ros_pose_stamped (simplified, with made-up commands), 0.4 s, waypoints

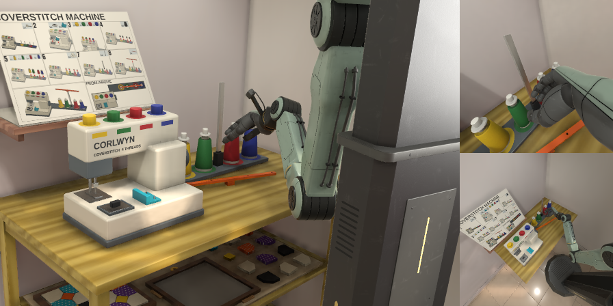R 658 -119 141, 56 51 -65, 69 -72 3, 33, tips 19 30 148, 31 82 150, 9 82 150, -13 48 80. Base. Camera -704 752 615, 80 -51 -31, -52 -85 6
pose: {position: {x: 0.6577, y: -0.1193, z: 0.1413}, orientation: {x: -0.841, y: -0.344, z: -0.391, w: 0.145}}
gripper: {position: 0.0325}
thumb: {thumb_x: 0.0190, thumb_y: 0.0303, thumb_z: 0.1485}
index: {index_x: 0.0306, index_y: 0.0818, index_z: 0.1500}
middle: {middle_x: 0.0085, middle_y: 0.0821, middle_z: 0.1501}
ring: {ring_x: -0.0133, ring_y: 0.0484, ring_z: 0.0796}
base: {forward: 0.0000, left: 0.0000, turn_left: 0.000}

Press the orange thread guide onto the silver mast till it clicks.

pose: {position: {x: 0.6379, y: -0.1101, z: 0.1078}, orientation: {x: -0.834, y: -0.488, z: -0.231, w: 0.115}}
gripper: {position: 0.0324}
thumb: {thumb_x: 0.0191, thumb_y: 0.0308, thumb_z: 0.1484}
index: {index_x: 0.0306, index_y: 0.0813, index_z: 0.1500}
middle: {middle_x: 0.0084, middle_y: 0.0817, middle_z: 0.1501}
ring: {ring_x: -0.0133, ring_y: 0.0482, ring_z: 0.0791}
base: {forward: 0.0001, left: 0.0000, turn_left: 0.000}
